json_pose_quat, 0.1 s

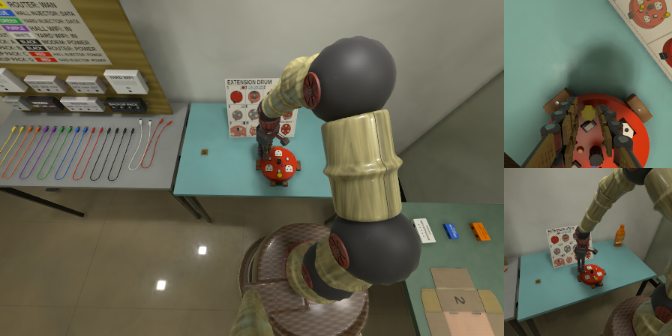R 515 86 60, 0 -1 -100, 73 -68 0, 27. Base. Camera 40 187 856, 45 -4 -89, -8 -100 0
{"arm": {"position": [0.515, 0.086, 0.060], "rotation": [0.003, 0.917, 0.400, -0.002], "gripper": 0.027}, "base": [0.000, 0.000, 0.000]}

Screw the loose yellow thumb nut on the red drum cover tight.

{"arm": {"position": [0.514, 0.086, 0.060], "rotation": [0.003, 0.785, 0.620, 0.000]}}
